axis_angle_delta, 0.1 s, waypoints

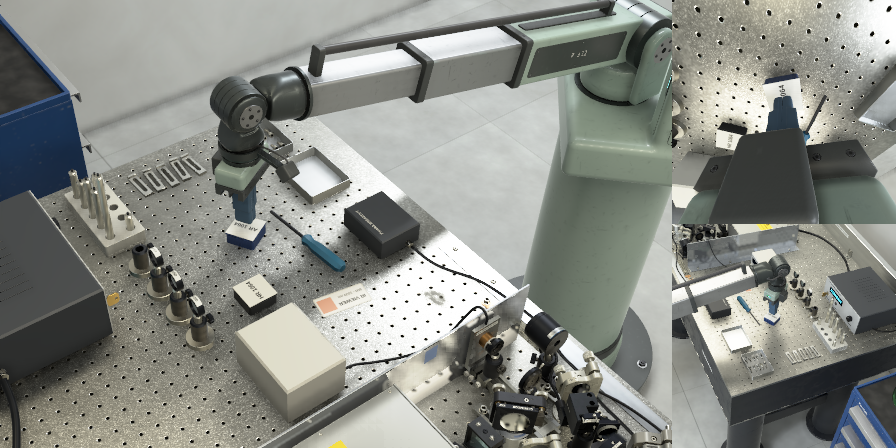R 700 609 954, 0 0 -100, -24 -97 0, 0. Camera 419 1680 1985, 9 -72 -69, -99 -14 2

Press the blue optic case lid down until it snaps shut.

position: 0.0 0.0 -1.3; rotation: 0.07 0.00 -1.00 0.4; gripper: 0.0
